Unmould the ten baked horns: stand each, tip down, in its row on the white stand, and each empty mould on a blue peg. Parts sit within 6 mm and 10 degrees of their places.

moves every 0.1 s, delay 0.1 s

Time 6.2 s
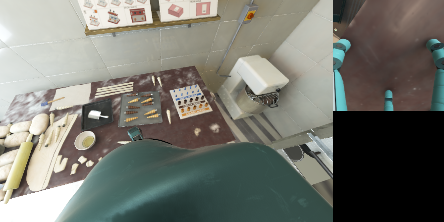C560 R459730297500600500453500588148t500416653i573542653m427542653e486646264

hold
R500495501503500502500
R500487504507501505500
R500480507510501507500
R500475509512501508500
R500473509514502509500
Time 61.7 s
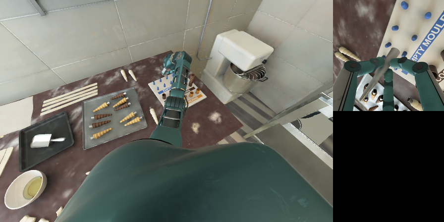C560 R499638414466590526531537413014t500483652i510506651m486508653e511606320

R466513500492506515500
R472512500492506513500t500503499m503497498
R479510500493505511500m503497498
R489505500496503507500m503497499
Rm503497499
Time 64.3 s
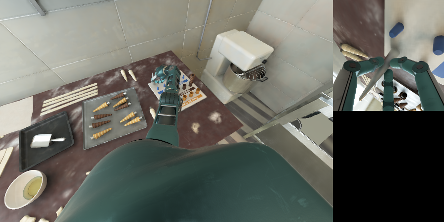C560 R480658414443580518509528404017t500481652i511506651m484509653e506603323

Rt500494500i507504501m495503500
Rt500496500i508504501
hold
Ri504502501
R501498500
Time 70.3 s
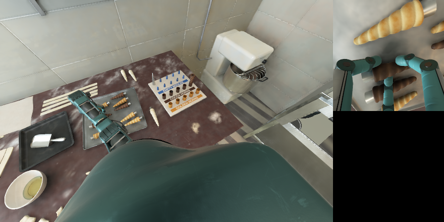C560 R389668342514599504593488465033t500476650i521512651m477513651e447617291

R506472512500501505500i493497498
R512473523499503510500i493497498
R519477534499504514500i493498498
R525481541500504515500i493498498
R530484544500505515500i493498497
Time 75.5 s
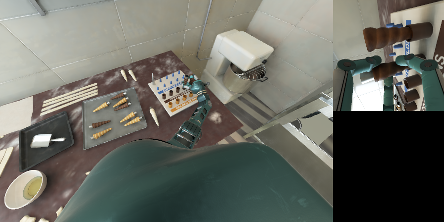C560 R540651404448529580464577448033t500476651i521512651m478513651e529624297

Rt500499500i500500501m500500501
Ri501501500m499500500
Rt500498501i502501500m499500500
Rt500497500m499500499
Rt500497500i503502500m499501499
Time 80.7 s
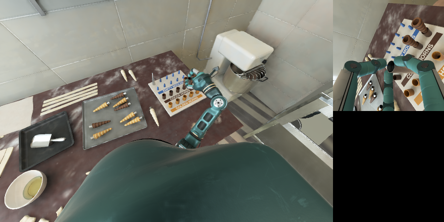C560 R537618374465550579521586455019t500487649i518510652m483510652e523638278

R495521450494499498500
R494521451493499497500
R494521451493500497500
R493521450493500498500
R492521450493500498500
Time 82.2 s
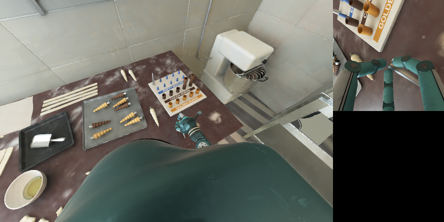C560 R523658327473575560530566431010t500487649i512507649m489507649e492648245

R497523506
R499512502t500498500i502501501m498501501
Rt500491502i508505502m486508506
R498506501t500486503i512507503m479512509
Ri511507503m476514510
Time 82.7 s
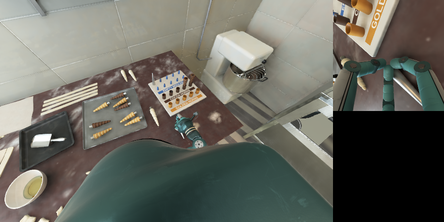C560 R521667331474575561530566432004t500484650i512507649m499501643e491648244

Rm473516511
Rm469518512
Rt500499500m466520513
Rm463522513
Rm460523512
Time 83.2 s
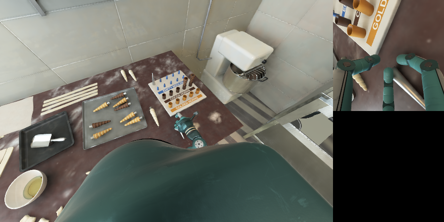C560 R522666332474574561530567432025t500473652i523513652m493504643e491648244

Rm459524511
Rm459524510
Rm459524510
R498513502t500501500i499500500m470518510
R497509502t500502499i498499499m487508507
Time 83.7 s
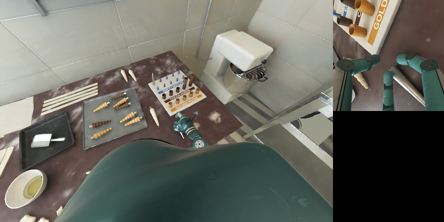C560 R522665332473574561530567432032t500473652i523513652m484509647e491648245

R497503502t500505498i493496498m495503504
R497498502t500508497i490494496m500500502
R498493502t500507498i491495497m501499502
R499493500t500496502i505503502m492504505
hold
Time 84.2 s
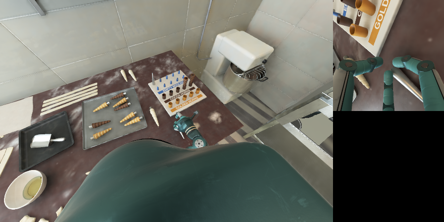C560 R521664331473575560530566431020t500481650i514508649m484509649e492648244

hold
hold
R502503494504500502500t500501500i500500501m501499500
R503506486508500504500t500503499i497498499m504498499
R504508479511500505500t500501500i499499500m501499500
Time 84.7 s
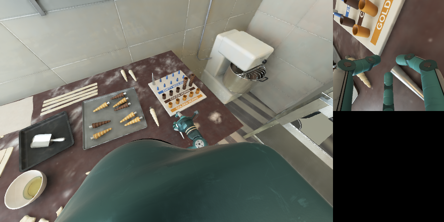C560 R521663330473574562529568432035t500474652i522513652m477513652e491648244

R504509477513500505500
R504510479513500505500
R504509483511500505500
R502508489507500503500
R501507495503500501500t500502500i498499500m502499500
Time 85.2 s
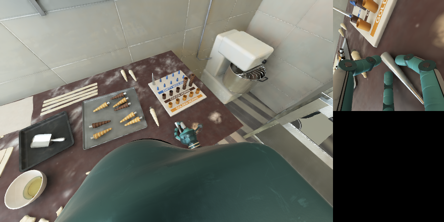C560 R523667320467555576522583449032t500476652i521512652m479512652e485647244

R500506498t500505500i496498500m504498500
hold
R500503500t500505500i496498500m504498500
Rt500505500i496498500m504498500
R500502501t500502500i499499500m501499500
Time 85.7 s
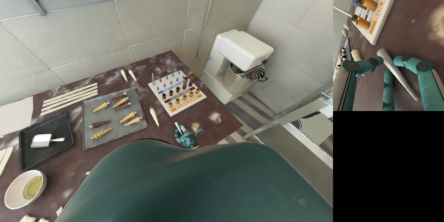C560 R524669318466553578521585452022t500481652i517510652m483510652e485647244

Rt500502498i497498498m503498498
Rt500504497i493496496m507496496
Rt500504498
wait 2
R500491500
R501482501500500498500
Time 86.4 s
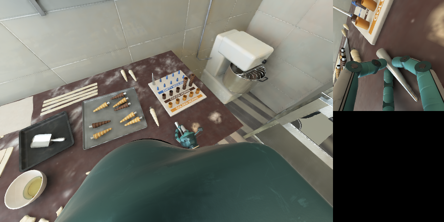C560 R524669318466553578521585452014t500487650i514508651m486508651e485647244

R503480505499498494500
R505483509498495490500
R507485513498494486500
R509487515498494484500
R511489518498493483500
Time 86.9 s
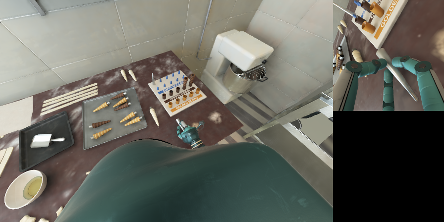C560 R526661322470559575536579451014t500488650i514508651m486508651e489647245

R512490520499493483500
R513490523499493483500
R513490526499493483500
R513490529499493484500
R513490531498493484500
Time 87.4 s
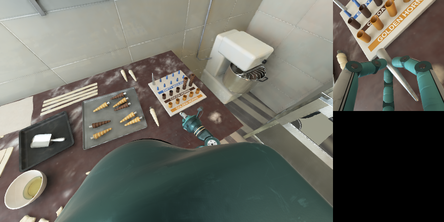C560 R532656333481569569565562455014t500488650i514508651m486508651e502648251

R513489534498492483500
R511488537499492483500
R508487540499492484500
R505485542498493484500
R501485544497493484500
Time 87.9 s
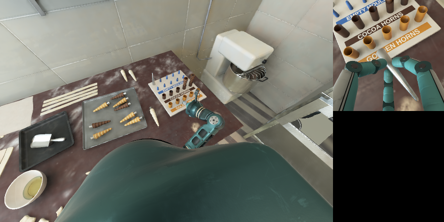C560 R539650352494575565586537465014t500488650i514508651m486508651e516643267

R497485546496492484500
R492488547496491484500
R487491546495492485500
R481494543494492486500
R476495540493491486500
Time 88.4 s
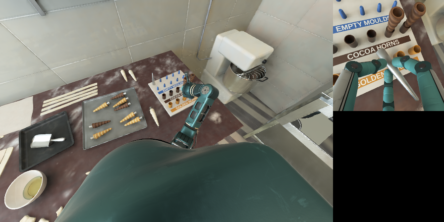C560 R537643376507580559597508477014t500488650i514508651m486508651e521633290

R472497536492491486500
R468498533492491487500
R465500528492491487500
R464501524492491487500
R463501519491490487500
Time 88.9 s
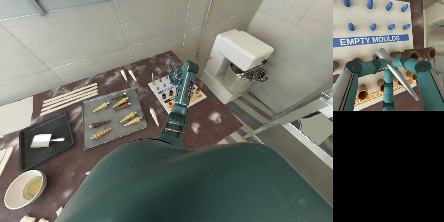C560 R522642395519585549598481494014t500488650i514508651m486508651e513620309

R462500515491490488500
R462499510492491488500
R462499506492491487500
R463500503491491487500
R464501501491490487500
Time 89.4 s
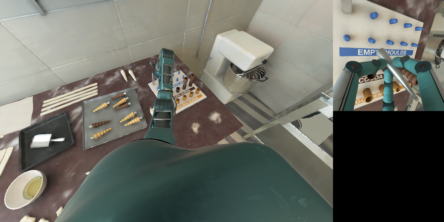C560 R500643402534586539588457518014t500488650i514508651m486508651e495606322

R467502498492491487500
R470503496492491487500
R476504495493492488500
R483504495494493490500
R491502497496496494500
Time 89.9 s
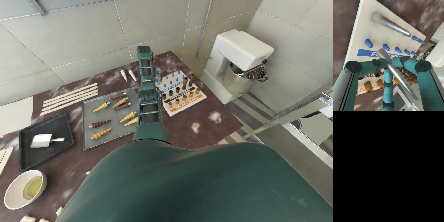C560 R486644401547582533573443537014t500488650i514508651m486508651e483599324

R497500499
hold
hold
R500502499
R499504498500499501500
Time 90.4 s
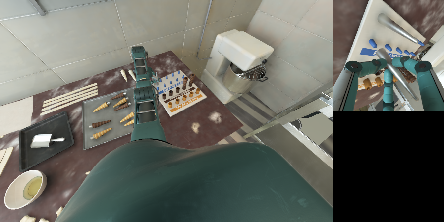C560 R483644400550580532569441542014t500488650i514508651m486508651e480596325

R499510499
R500516500
R501523500
R500525500
R500521500
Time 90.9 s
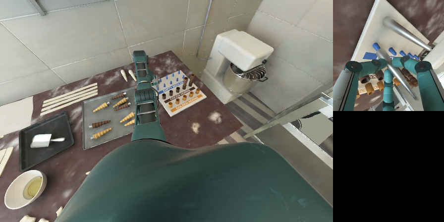C560 R483651400549581533569441542014t500488650i514508651m486508651e481598324

R500514500
R500507500
hold
hold
hold
